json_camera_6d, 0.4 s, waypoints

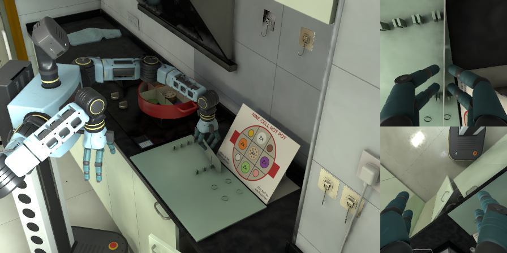R -274 112 1359, 0 82 58, 18 -57 80, 112, tips 19 -66 131, 19 66 131, -19 66 131, -19 -66 131. L 71 74 1881, 0 81 58, 93 -22 30, 13, tips 19 14 131, 19 -15 131, -19 -15 131, -19 15 131. Base. Camera 1213, 0 -82 -58
{"right": {"position": [-0.274, 0.112, 1.359], "rotation": [-0.984, -0.100, 0.144, 0.176, -0.571, 0.802], "gripper": 0.112, "thumb": [0.019, -0.066, 0.131], "index": [0.019, 0.066, 0.131], "middle": [-0.019, 0.066, 0.131], "ring": [-0.019, -0.066, 0.131]}, "left": {"position": [0.071, 0.074, 1.881], "rotation": [-0.373, -0.540, 0.755, 0.928, -0.218, 0.303], "gripper": 0.013, "thumb": [0.019, 0.014, 0.131], "index": [0.019, -0.015, 0.131], "middle": [-0.019, -0.015, 0.131], "ring": [-0.019, 0.015, 0.131]}, "base": [0.000, 0.000, 0.000]}

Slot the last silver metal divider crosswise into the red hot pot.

{"right": {"position": [-0.274, 0.112, 1.359], "rotation": [-0.984, -0.100, 0.144, 0.176, -0.570, 0.802], "gripper": 0.112, "thumb": [0.019, -0.066, 0.131], "index": [0.019, 0.066, 0.131], "middle": [-0.019, 0.066, 0.131], "ring": [-0.019, -0.066, 0.131]}, "left": {"position": [0.071, 0.075, 1.881], "rotation": [-0.373, -0.539, 0.756, 0.928, -0.219, 0.302], "gripper": 0.004, "thumb": [0.019, 0.010, 0.131], "index": [0.019, -0.011, 0.131], "middle": [-0.019, -0.011, 0.131], "ring": [-0.019, 0.011, 0.131]}, "base": [0.000, 0.000, 0.000]}
